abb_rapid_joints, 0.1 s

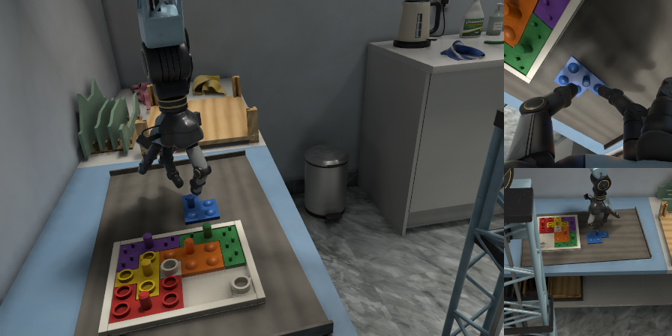R joints 32 76 -9 94 43 14 -26, 535 -390 83, 0 1 -100, 63 -77 -1, 35, tips 0 -30 176, 30 124 157, 0 28 178, -30 123 159. Torso joints 886. Camera 507 384 506, -14 -87 -46, -98 20 -6
MoveAbsJ [31.9,76.4,-9.3,94.3,43.3,13.6,-26.1], vmax, fine, tool0;
g_MoveTo 34.9;
Set_thumb [0.0,-30.2,175.9];
Set_index [30.3,124.5,157.2];
Set_middle [0.0,28.1,177.9];
Set_ring [-30.3,122.9,158.7];
Set_torso [885.6];

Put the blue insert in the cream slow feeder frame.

MoveAbsJ [32.5,76.1,-8.7,94.8,43.3,12.7,-26.6], vmax, fine, tool0;
Set_thumb [0.0,-30.7,175.8];
Set_index [30.3,123.9,157.4];
Set_middle [0.0,28.1,177.7];
Set_ring [-30.3,125.3,156.3];
